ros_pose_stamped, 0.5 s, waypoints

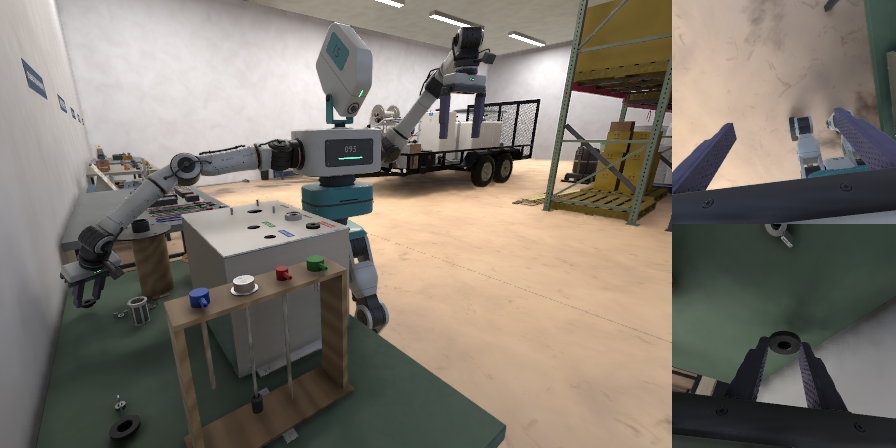R 46 -874 47, -46 -32 -83, 58 -82 0, 39. L 456 207 510, 0 0 -100, 0 -100 0, 128. Base. Camera 1153 -592 522, -85 45 -28, 47 88 -2
right_pose: {position: {x: 0.0457, y: -0.8740, z: 0.0467}, orientation: {x: 0.911, y: 0.291, z: -0.278, w: 0.088}}
right_gripper: {position: 0.0392}
left_pose: {position: {x: 0.4556, y: 0.2074, z: 0.5098}, orientation: {x: -1.000, y: 0.000, z: -0.001, w: 0.000}}
left_gripper: {position: 0.1280}
base: {forward: 0.0000, left: 0.0000, turn_left: 0.000}

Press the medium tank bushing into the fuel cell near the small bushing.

right_pose: {position: {x: 0.1187, y: -0.8463, z: 0.1097}, orientation: {x: 0.902, y: 0.336, z: -0.267, w: 0.034}}
right_gripper: {position: 0.0000}
left_pose: {position: {x: 0.4557, y: 0.2075, z: 0.5098}, orientation: {x: -1.000, y: 0.000, z: 0.000, w: 0.000}}
base: {forward: 0.0000, left: 0.0001, turn_left: 0.000}
